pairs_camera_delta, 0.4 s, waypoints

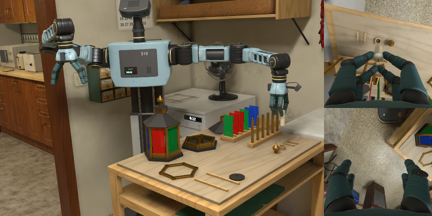R -387 -114 1576, 5 97 24, 99 -2 -13, 112, tips 19 -66 131, 19 66 131, -19 66 131, -19 -66 131. L 509 18 1643, 6 97 24, -59 22 -78, 14, tips 19 16 130, 19 -15 131, -19 -6 131, -19 4 131. Base. Camera 616, -6 -97 -24

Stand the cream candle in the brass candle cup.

R: position x=+0 y=+0 z=+0 rotation rx=-0.1 ry=+0.0 rz=+0.0 | L: position x=+0 y=-1 z=+0 rotation rx=+0.2 ry=+0.0 rz=+0.0 grip=-14 thumb thumb_x=+0 thumb_y=-10 thumb_z=-4 index index_x=+0 index_y=+15 index_z=-6 middle middle_x=+0 middle_y=+16 middle_z=-8 ring ring_x=+0 ring_y=-17 ring_z=-9 | base forward=+0 left=+0 turn_left=+0.4
